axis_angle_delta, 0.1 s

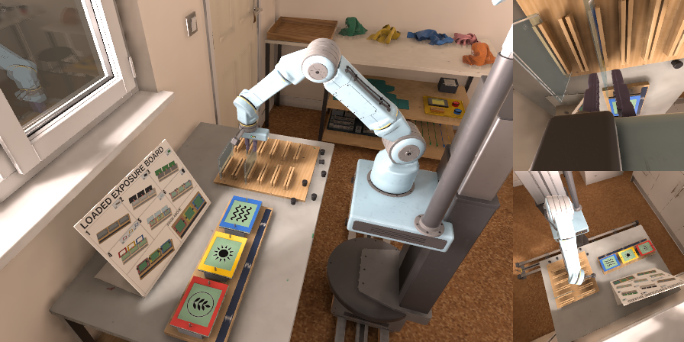R 601 15 878, 0 0 -100, -100 -2 0, 18. Base. Camera 238 1016 1665, 24 -72 -65, -95 -31 -1

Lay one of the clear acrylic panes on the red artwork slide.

position: 0.0 0.0 -1.4
base: 0.0 0.0 0.0
